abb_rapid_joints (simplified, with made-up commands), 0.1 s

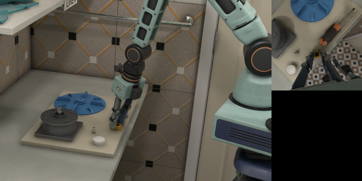R joints -18 37 -11 127 10 3 15, 470 35 50, 25 -7 -97, -25 -97 0, 28. Torso joints 424. Base. Camera -207 1276 752, 41 -83 -38, -88 -47 7
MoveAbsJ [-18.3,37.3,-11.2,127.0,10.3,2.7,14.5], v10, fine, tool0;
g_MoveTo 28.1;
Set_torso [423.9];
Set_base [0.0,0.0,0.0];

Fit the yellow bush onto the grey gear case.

MoveAbsJ [-18.7,36.6,-11.6,127.2,10.3,3.2,14.6], v30, fine, tool0;
g_MoveTo 0.0;
Set_base [-0.1,0.0,0.0];
